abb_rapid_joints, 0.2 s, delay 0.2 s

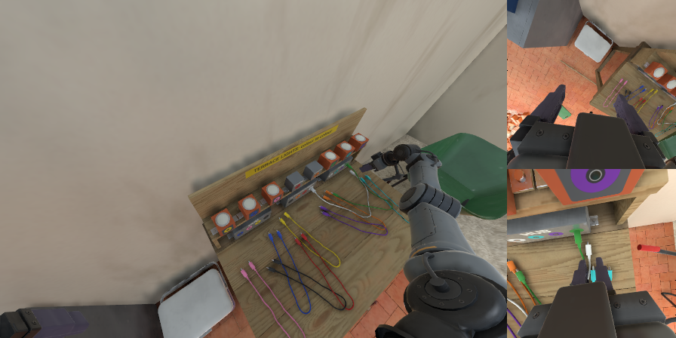R joints 23 58 67 19 -54 -65 -26, 328 -844 76, 40 0 -92, -1 -100 -1, 18. L joints 162 43 -120 129 -77 53 -169, 321 210 478, 0 0 -100, 38 -92 0, 94. Torso joints 453. Base. Camera 221 -44 779, 50 -36 -79, -58 -81 0
T_ROB_R: MoveAbsJ [22.7,57.6,67.0,19.2,-53.9,-64.9,-25.5], vmax, fine, tool0;
T_ROB_R: g_MoveTo 18.0;
T_ROB_L: MoveAbsJ [162.4,42.6,-120.3,129.2,-77.1,52.8,-168.9], vmax, fine, tool0;
T_ROB_L: g_MoveTo 94.0;
Set_torso [452.6];
Set_base [0.0,0.0,0.0];

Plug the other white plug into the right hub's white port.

T_ROB_R: MoveAbsJ [22.8,57.3,67.1,13.8,-44.1,-61.0,-34.8], vmax, fine, tool0;
T_ROB_L: MoveAbsJ [162.3,42.5,-120.3,129.2,-77.0,52.8,-168.9], vmax, fine, tool0;
